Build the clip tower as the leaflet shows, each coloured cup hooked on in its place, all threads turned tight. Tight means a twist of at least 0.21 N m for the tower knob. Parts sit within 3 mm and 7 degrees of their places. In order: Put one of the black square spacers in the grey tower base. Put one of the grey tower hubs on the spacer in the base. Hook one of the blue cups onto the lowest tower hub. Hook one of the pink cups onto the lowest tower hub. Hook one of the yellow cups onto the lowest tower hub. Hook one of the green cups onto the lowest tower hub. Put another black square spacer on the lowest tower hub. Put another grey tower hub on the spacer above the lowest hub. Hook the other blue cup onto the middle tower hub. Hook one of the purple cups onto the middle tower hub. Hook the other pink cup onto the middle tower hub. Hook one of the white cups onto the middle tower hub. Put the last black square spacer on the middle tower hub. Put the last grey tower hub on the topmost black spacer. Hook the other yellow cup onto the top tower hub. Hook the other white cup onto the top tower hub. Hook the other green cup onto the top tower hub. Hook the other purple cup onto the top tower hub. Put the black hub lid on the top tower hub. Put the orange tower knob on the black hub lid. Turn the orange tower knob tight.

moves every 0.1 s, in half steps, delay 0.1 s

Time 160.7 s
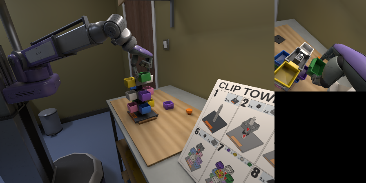C520 R502534402501600500590499545024t515515622i515575623m507533570r492529564l483531557e456488397

hold
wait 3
R498498502
hold
hold
hold
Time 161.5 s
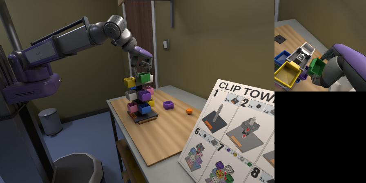C520 R502535402500600500589499545024t515515622i515575623m507533570r492529564l483531557e456488397

R499500504
R497502508
R496508513500502500500
R494512515
R495516511498502500500
R497516505
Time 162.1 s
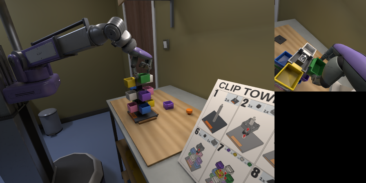C520 R501536404500600500590499544024t515515622i515575623m507533570r492529564l483531557e455490399

R498516502
R498516500
R498514500
R498510500
hold
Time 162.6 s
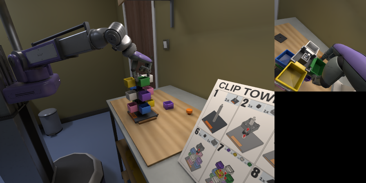C520 R501541405500600500590500544024t515515622i515575623m507533570r492529564l483531557e455493400

hold
hold
Rt500506499i501493499r500500499
Rt499500500i500499500r500500501l500500501
R498496500t500499500i500501500r499500500l500500499
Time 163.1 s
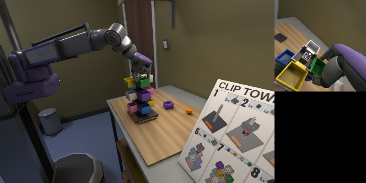C520 R501541405500600500590500544024t515515622i515575623m507533570r492529564l483531557e455494400

Rt500499500r500500499l500500499
Rt500499500i500501500r500500499l501500500
R500496500t500499500l500500501
R500484500t500495500i500505500m500500501r500500501
R500470502t500493500i500508500m500501508r500500505l500500506
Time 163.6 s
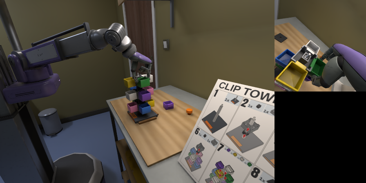C520 R501541405500600500590500544027t515513622i515578623m507533570r492529565l483531556e455493400

R503458504t500496500m500502509r499501509l500500509
R511456507498502502500t500501500i500502500m499502509l500500506
R536464515492502503500i501500500m499502508r499502506l499501508
R566480525486504502500m500501503r500501503
R594506535480504503500m500501503r500501503l500501505
